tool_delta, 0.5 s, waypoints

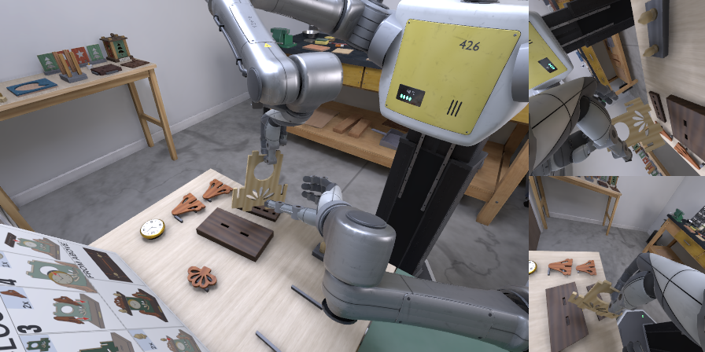R -2 349 509, -18 98 -13, -23 9 97, 0, tips 19 44 122, 19 60 123, 7 49 68, -11 47 60. L 47 387 417, -71 30 64, -70 -23 -67, 101, tips 9 8 134, 25 -109 135, 7 -109 136, -11 -110 131. Base. Camera 539, -1 61 79, 100 2 0

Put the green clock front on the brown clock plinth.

R556476515481489562500t502524487i505478486m500499501r500500500 L501501499500501500500t500500500i500500500m500500500r500500500 B500500500
